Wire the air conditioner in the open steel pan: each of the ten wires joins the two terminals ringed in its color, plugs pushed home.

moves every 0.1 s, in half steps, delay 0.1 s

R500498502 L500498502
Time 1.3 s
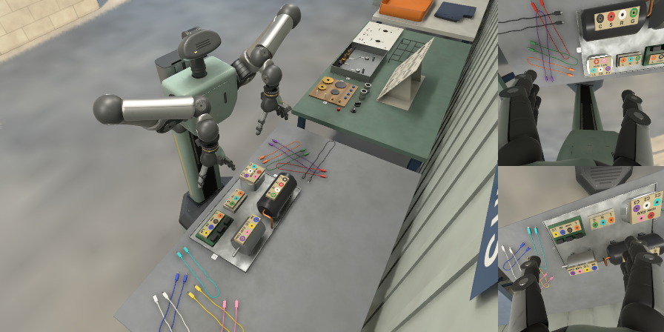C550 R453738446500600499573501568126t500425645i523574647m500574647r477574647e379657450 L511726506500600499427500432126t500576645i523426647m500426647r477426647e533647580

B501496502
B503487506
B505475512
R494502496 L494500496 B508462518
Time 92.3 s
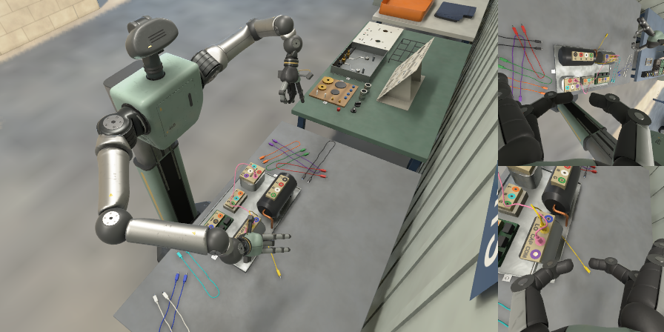C550 R498761386539577550592471472021t500480629i523602629m500518630r477601631e396689364 L529708516491582444446448434022t500521629i523397629m500481630r477400632e498676614

R549522479448484505500
R531534486454486507500
R518556493452484507500
R510570497446482509500
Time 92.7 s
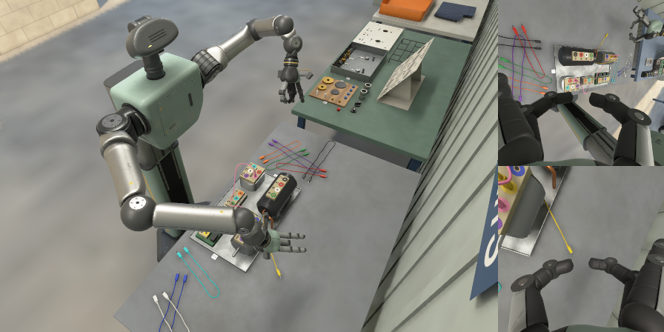C550 R509767381532592521595468496021t500480629i523602629m500519630r477601631e413683370 L529708516491582444446448434022t500521629i523397629m500481630r477400632e498676614

R506586500445480513500e575508544
R504594500445480515500
R504594500449480517500
R502592500457484514500
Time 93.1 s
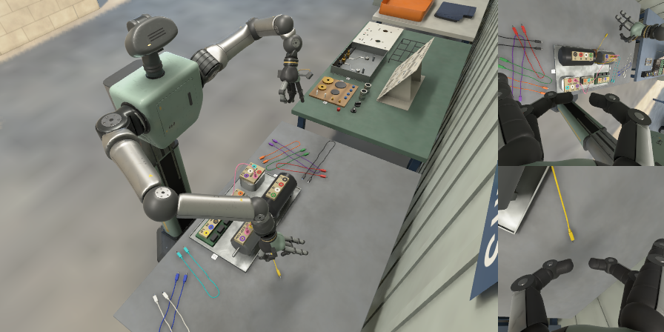C550 R512784379523597488596480521021t500480629i523602629m500519630r477601631e428685378 L529708516491582444446448434022t500521629i523397629m500481630r477400632e498675614

R502574498471490510500
R498556498482494507500
R496530498
R496510500
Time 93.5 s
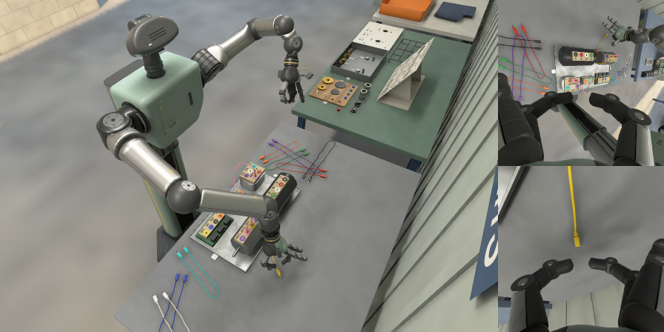C550 R513800378517593467594495533021t500480629i523602629m500518630r477601631e439694389 L530708516491582444446448434022t500521629i523397629m500481630r477400632e498675614

hold
hold
hold
hold
R496508498
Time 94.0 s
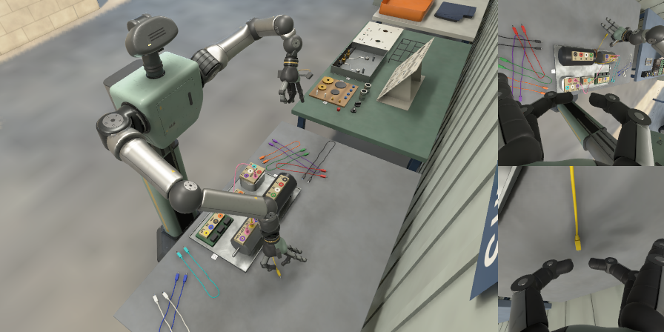C550 R513801378517593466594495533021t500480629i523602629m500518630r477601631e439695390 L529708516491582444446448434022t500521629i523397629m500481630r477400632e498675614

R496518496
R496526496500498500500
R496530496
R496532498
